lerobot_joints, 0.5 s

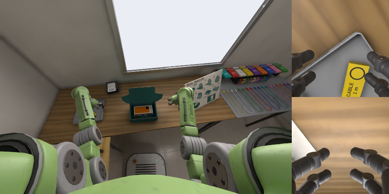R joints 9 -26 77 45 32 -90 -77, 550 -252 109, 35 3 -94, -8 100 0, 30, tips 19 -23 146, 18 23 147, -18 22 146, -18 -23 146. L joints 27 -4 59 41 41 -117 -19, 492 400 90, 2 -1 -100, -85 52 -2, 77, tips 18 47 147, 18 -46 147, -18 -47 147, -18 47 147. Torso joints 775. Base. Camera 106 -1 831, 57 -1 -82, -2 -100 0
{"right_j1.pos": 9.2, "right_j2.pos": -26.1, "right_j3.pos": 76.7, "right_j4.pos": 45.0, "right_j5.pos": 31.7, "right_j6.pos": -90.5, "right_j7.pos": -77.4, "right_grip.pos": 23, "right_thumb_x.pos": 18.6, "right_thumb_y.pos": -22.8, "right_thumb_z.pos": 146.4, "right_index_x.pos": 18.4, "right_index_y.pos": 22.8, "right_index_z.pos": 146.5, "right_middle_x.pos": -18.4, "right_middle_y.pos": 22.5, "right_middle_z.pos": 146.2, "right_ring_x.pos": -18.4, "right_ring_y.pos": -22.5, "right_ring_z.pos": 146.1, "left_j1.pos": 26.9, "left_j2.pos": -4.0, "left_j3.pos": 58.7, "left_j4.pos": 41.4, "left_j5.pos": 40.5, "left_j6.pos": -117.1, "left_j7.pos": -19.0, "left_grip.pos": 61, "left_thumb_x.pos": 18.5, "left_thumb_y.pos": 46.5, "left_thumb_z.pos": 146.9, "left_index_x.pos": 18.4, "left_index_y.pos": -46.3, "left_index_z.pos": 147.0, "left_middle_x.pos": -18.4, "left_middle_y.pos": -46.6, "left_middle_z.pos": 147.0, "left_ring_x.pos": -18.4, "left_ring_y.pos": 47.0, "left_ring_z.pos": 146.9, "t1.pos": 775.0, "forward.pos": 0.0, "left.pos": 0.0, "turn_left.pos": 0.0}

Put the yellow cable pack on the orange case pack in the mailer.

{"right_j1.pos": 9.3, "right_j2.pos": -26.3, "right_j3.pos": 76.8, "right_j4.pos": 45.2, "right_j5.pos": 31.8, "right_j6.pos": -90.5, "right_j7.pos": -77.5, "right_grip.pos": 24, "right_thumb_x.pos": 18.6, "right_thumb_y.pos": -22.9, "right_thumb_z.pos": 146.2, "right_index_x.pos": 18.4, "right_index_y.pos": 23.0, "right_index_z.pos": 146.1, "right_middle_x.pos": -18.4, "right_middle_y.pos": 22.8, "right_middle_z.pos": 146.3, "right_ring_x.pos": -18.4, "right_ring_y.pos": -22.9, "right_ring_z.pos": 146.2, "left_j1.pos": 35.1, "left_j2.pos": 16.4, "left_j3.pos": 42.9, "left_j4.pos": 31.6, "left_j5.pos": 35.8, "left_j6.pos": -110.5, "left_j7.pos": -38.9, "left_grip.pos": 61, "left_thumb_x.pos": 18.5, "left_thumb_y.pos": 46.6, "left_thumb_z.pos": 146.9, "left_index_x.pos": 18.4, "left_index_y.pos": -46.6, "left_index_z.pos": 147.0, "left_middle_x.pos": -18.4, "left_middle_y.pos": -47.0, "left_middle_z.pos": 147.0, "left_ring_x.pos": -18.4, "left_ring_y.pos": 47.4, "left_ring_z.pos": 146.9, "t1.pos": 775.0, "forward.pos": 0.0, "left.pos": 0.1, "turn_left.pos": 0.0}
